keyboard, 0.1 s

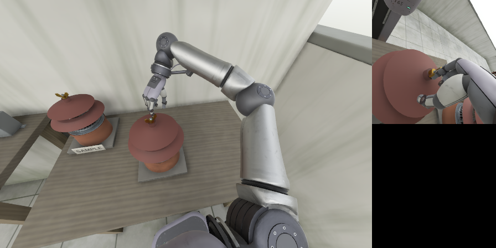R -97 300 332, 0 100 0, -54 -1 -84, 27, tips 13 12 105, 11 67 105, 5 37 62, -8 34 55. Base. Camera 584, 0 75 66, 100 0 0

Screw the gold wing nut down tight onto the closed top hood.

> x3
